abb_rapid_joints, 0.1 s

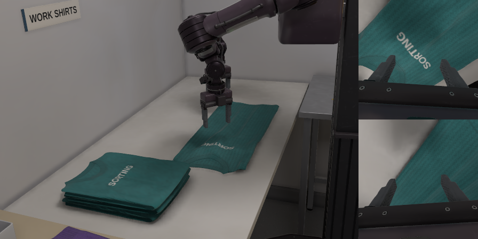R joints 66 62 -99 95 -61 -14 -8, 416 -333 111, -1 0 -100, -79 -61 1, 84. L joints 69 15 -106 95 -69 -22 118, 354 10 111, 0 -1 -100, -77 -64 0, 84. Torso joints 900. Base. Camera 62 1405 687, 28 -89 -37, -96 -28 -6
T_ROB_R: MoveAbsJ [66.2,62.1,-98.8,94.9,-61.1,-13.5,-7.5], vmax, fine, tool0;
T_ROB_R: g_MoveTo 83.8;
T_ROB_L: MoveAbsJ [68.6,15.3,-105.9,94.6,-69.5,-22.4,117.6], vmax, fine, tool0;
T_ROB_L: g_MoveTo 84.1;
Set_torso [900.4];
Set_base [0.0,0.0,0.0];

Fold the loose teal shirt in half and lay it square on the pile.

T_ROB_R: MoveAbsJ [66.3,58.9,-99.1,95.8,-61.7,-15.0,-10.5], vmax, fine, tool0;
T_ROB_L: MoveAbsJ [66.0,11.3,-104.6,93.8,-71.7,-24.8,127.7], vmax, fine, tool0;
